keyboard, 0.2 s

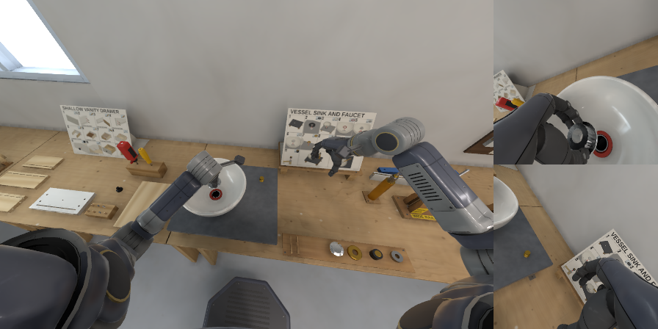R 267 436 376, 0 100 0, -36 0 93, 70, tips 15 4 125, 23 89 126, 6 89 125, -10 40 66, -21 39 60. L -130 530 375, 1 100 -1, 35 -1 -94, 34, tips 14 -22 124, 23 -70 125, 6 -71 125, -10 -43 56, -22 -42 50. Base. Camera 1539, 0 76 65, 100 0 0

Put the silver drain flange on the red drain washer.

L> a18 f21 w8 q4 x15
